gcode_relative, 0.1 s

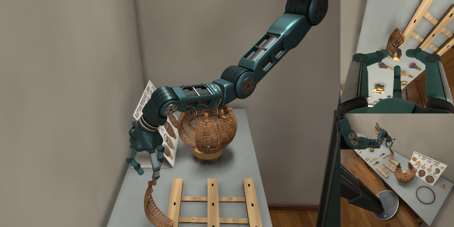R 483 452 262, -3 -1 -100, -97 -25 3, 46, tips 0 -31 152, 27 16 152, -27 15 152. Base. Camera 99 1186 855, 34 -83 -44, -93 -35 -7

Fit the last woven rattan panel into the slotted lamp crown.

G91 G1 X0.5 Y-0.2 Z-3.5 A0.0 B0.0 C0.0 S46.1
